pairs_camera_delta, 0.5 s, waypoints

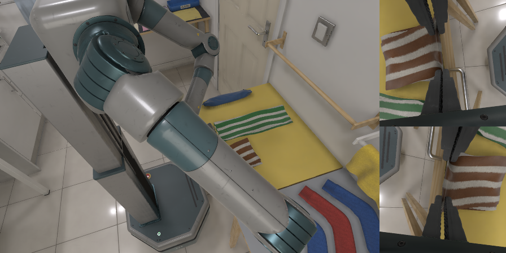R 147 192 931, 42 33 85, 83 -51 -21, 6. L 121 124 989, 51 58 64, -83 51 21, 2. Base. Camera 1641, -9 -63 -77

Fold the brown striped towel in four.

R: position x=-2 y=+2 z=+1 rotation rx=+0.3 ry=+0.6 rz=-0.5 grip=+1 | L: position x=-2 y=+1 z=+1 rotation rx=+0.3 ry=+0.6 rz=-0.5 grip=-1 | base forward=+0 left=+0 turn_left=+0.0
